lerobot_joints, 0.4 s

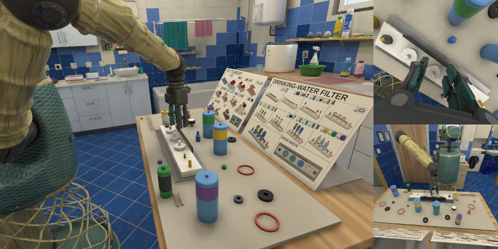R joints 142 33 43 112 -52 -66 32, 660 -139 119, 0 1 -100, 36 -93 -1, 44. Torso joints 474. Base. Camera 495 -935 431, 23 90 -37, 96 -26 -5
{"j1.pos": 142.4, "j2.pos": 32.8, "j3.pos": 42.6, "j4.pos": 112.4, "j5.pos": -52.4, "j6.pos": -65.7, "j7.pos": 32.0, "grip.pos": 39, "t1.pos": 474.1, "forward.pos": 0.0, "left.pos": 0.0, "turn_left.pos": 0.0}

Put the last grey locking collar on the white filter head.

{"j1.pos": 144.0, "j2.pos": 42.1, "j3.pos": 37.4, "j4.pos": 110.2, "j5.pos": -56.9, "j6.pos": -70.2, "j7.pos": 21.7, "grip.pos": 39, "t1.pos": 473.6, "forward.pos": 0.0, "left.pos": 0.0, "turn_left.pos": 0.0}
